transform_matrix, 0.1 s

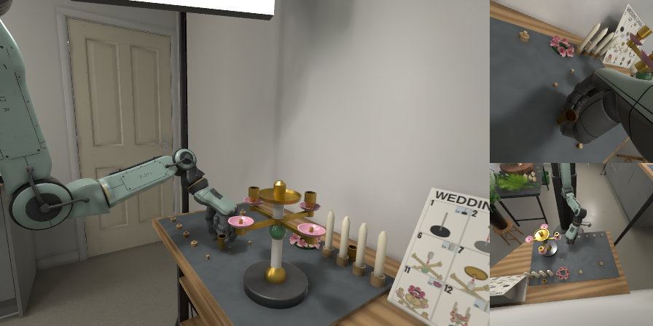R 568 12 910, 0 0 -100, 70 -71 0, 21, tips 19 35 148, 31 75 150, 8 76 150, -13 49 72. Base. Camera 211 -643 1277, 55 82 -18, 83 -55 3
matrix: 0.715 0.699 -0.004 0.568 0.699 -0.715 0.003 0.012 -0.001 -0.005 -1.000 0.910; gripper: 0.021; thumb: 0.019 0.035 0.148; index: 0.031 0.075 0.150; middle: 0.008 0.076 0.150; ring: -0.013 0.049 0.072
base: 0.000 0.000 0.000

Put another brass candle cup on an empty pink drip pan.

matrix: 0.715 0.700 -0.004 0.560 0.700 -0.715 0.003 0.006 0.000 -0.005 -1.000 0.939; gripper: 0.006; thumb: 0.020 0.047 0.145; index: 0.030 0.069 0.148; middle: 0.008 0.069 0.148; ring: -0.013 0.050 0.069
